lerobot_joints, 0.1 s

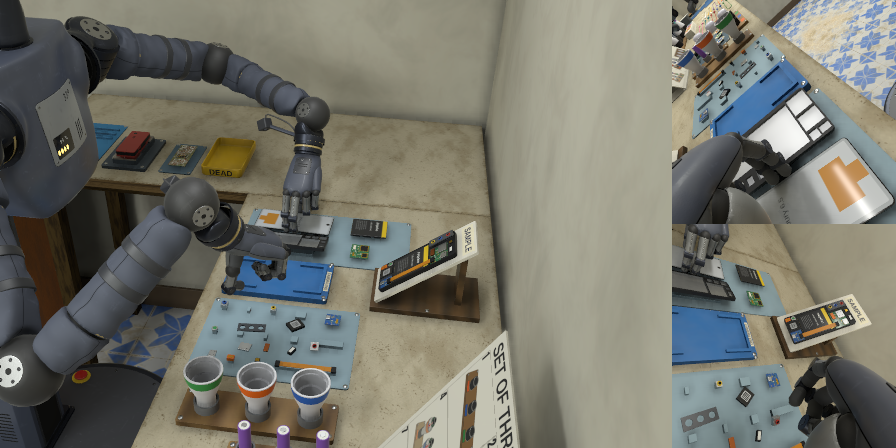R joints 36 38 -20 117 62 -92 -2, 498 -188 945, 0 0 -100, 71 71 0, 28, tips 16 17 107, 16 77 107, 6 44 74, -10 40 66, -21 39 59. L joints 58 53 -69 94 104 -67 -63, 490 201 824, 0 0 -100, 5 100 0, 66, tips 15 -6 125, 23 -87 126, 6 -87 125, -10 -40 66, -21 -39 60. Torso joints 651. Base. Camera 714 -1049 1644, -9 83 -55, 99 13 3
{"right_j1.pos": 36.4, "right_j2.pos": 38.4, "right_j3.pos": -19.7, "right_j4.pos": 117.2, "right_j5.pos": 61.9, "right_j6.pos": -92.4, "right_j7.pos": -2.5, "right_grip.pos": 29, "right_thumb_x.pos": 15.9, "right_thumb_y.pos": 17.1, "right_thumb_z.pos": 106.6, "right_index_x.pos": 16.3, "right_index_y.pos": 77.1, "right_index_z.pos": 107.0, "right_middle_x.pos": 6.0, "right_middle_y.pos": 43.6, "right_middle_z.pos": 74.2, "right_ring_x.pos": -9.8, "right_ring_y.pos": 40.1, "right_ring_z.pos": 66.1, "right_little_x.pos": -21.4, "right_little_y.pos": 39.2, "right_little_z.pos": 59.5, "left_j1.pos": 58.2, "left_j2.pos": 53.3, "left_j3.pos": -68.8, "left_j4.pos": 93.9, "left_j5.pos": 103.7, "left_j6.pos": -66.7, "left_j7.pos": -63.0, "left_grip.pos": 69, "left_thumb_x.pos": 15.3, "left_thumb_y.pos": -5.9, "left_thumb_z.pos": 124.7, "left_index_x.pos": 23.3, "left_index_y.pos": -86.7, "left_index_z.pos": 125.8, "left_middle_x.pos": 6.1, "left_middle_y.pos": -86.6, "left_middle_z.pos": 125.4, "left_ring_x.pos": -9.7, "left_ring_y.pos": -40.4, "left_ring_z.pos": 65.8, "left_little_x.pos": -21.1, "left_little_y.pos": -39.2, "left_little_z.pos": 59.6, "t1.pos": 650.8, "forward.pos": 0.0, "left.pos": 0.0, "turn_left.pos": 0.0}

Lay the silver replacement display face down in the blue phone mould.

{"right_j1.pos": 36.4, "right_j2.pos": 38.4, "right_j3.pos": -19.6, "right_j4.pos": 117.1, "right_j5.pos": 61.9, "right_j6.pos": -92.4, "right_j7.pos": -2.5, "right_grip.pos": 29, "right_thumb_x.pos": 15.8, "right_thumb_y.pos": 16.9, "right_thumb_z.pos": 106.5, "right_index_x.pos": 16.2, "right_index_y.pos": 77.4, "right_index_z.pos": 107.1, "right_middle_x.pos": 6.0, "right_middle_y.pos": 43.6, "right_middle_z.pos": 74.5, "right_ring_x.pos": -9.9, "right_ring_y.pos": 40.2, "right_ring_z.pos": 66.2, "right_little_x.pos": -21.1, "right_little_y.pos": 39.2, "right_little_z.pos": 59.8, "left_j1.pos": 58.2, "left_j2.pos": 53.2, "left_j3.pos": -68.8, "left_j4.pos": 93.9, "left_j5.pos": 103.6, "left_j6.pos": -66.7, "left_j7.pos": -62.9, "left_grip.pos": 66, "left_thumb_x.pos": 15.3, "left_thumb_y.pos": -4.9, "left_thumb_z.pos": 124.7, "left_index_x.pos": 23.3, "left_index_y.pos": -83.7, "left_index_z.pos": 125.8, "left_middle_x.pos": 6.1, "left_middle_y.pos": -81.6, "left_middle_z.pos": 125.4, "left_ring_x.pos": -9.6, "left_ring_y.pos": -40.3, "left_ring_z.pos": 65.9, "left_little_x.pos": -20.7, "left_little_y.pos": -39.3, "left_little_z.pos": 59.2, "t1.pos": 650.8, "forward.pos": 0.0, "left.pos": 0.0, "turn_left.pos": 0.0}
